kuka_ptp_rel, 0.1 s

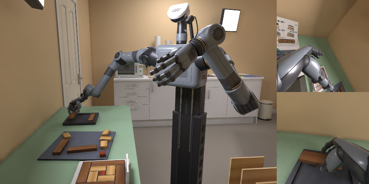R joints -31 90 -30 75 60 14 91, 334 -731 62, 41 32 -85, 53 -85 -6, 20, tips 16 22 123, 26 72 125, 6 45 63, -14 43 57. L joints 28 40 3 127 56 -86 99, 586 180 469, 25 -86 -43, -84 -42 35, 96, tips 17 13 122, 29 -106 123, 6 -107 125, -18 -107 121. Torso joints 799. Base. Camera 1163 552 524, -77 -61 -20, -62 78 0

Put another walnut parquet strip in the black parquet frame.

R: PTP_REL {A1 3.19, A2 -0.84, A3 -4.08, A4 -3.19, A5 -2.47, A6 1.88, A7 3.03}
R: GRIP(4.5)
L: PTP_REL {A1 -0.02, A2 -0.01, A3 0.04, A4 -0.13, A5 0.05, A6 0.05, A7 -0.11}
